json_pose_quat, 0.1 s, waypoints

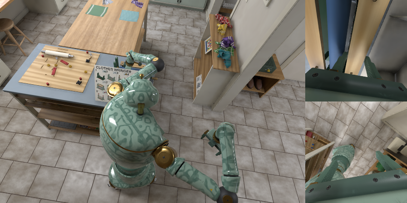R 341 -332 273, 0 0 -100, 0 -100 0, 110. L 311 533 98, -13 13 -98, -69 -72 0, 50. Base. Camera -188 -340 1219, 38 39 -84, 80 -59 9
{"right": {"position": [0.341, -0.332, 0.273], "rotation": [0.002, 1.000, 0.000, 0.002], "gripper": 0.110}, "left": {"position": [0.311, 0.533, 0.098], "rotation": [0.036, -0.924, 0.371, 0.084], "gripper": 0.050}, "base": [0.000, 0.000, 0.000]}

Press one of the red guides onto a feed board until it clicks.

{"right": {"position": [0.341, -0.331, 0.273], "rotation": [0.000, 1.000, 0.000, -0.001]}, "left": {"position": [0.310, 0.535, 0.143], "rotation": [0.035, -0.925, 0.370, 0.084]}}
